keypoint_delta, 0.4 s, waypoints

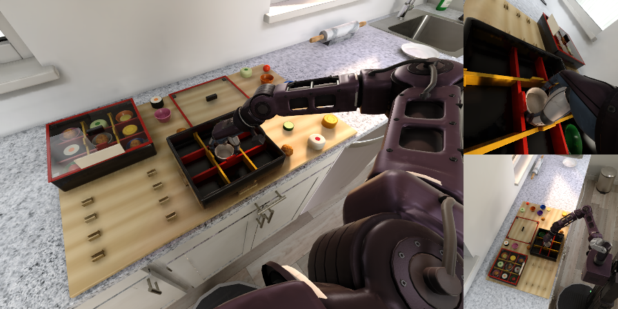R -22 464 379, 0 100 0, -99 0 15, 34, tips 13 8 105, 12 71 105, 6 37 56, -8 35 50, -18 34 45. Base. Camera 1419, 0 79 62, 100 0 0

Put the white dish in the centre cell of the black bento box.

R500502500504500500495500501t500497500i500503500m500500500r500500500l500500500 B500500500
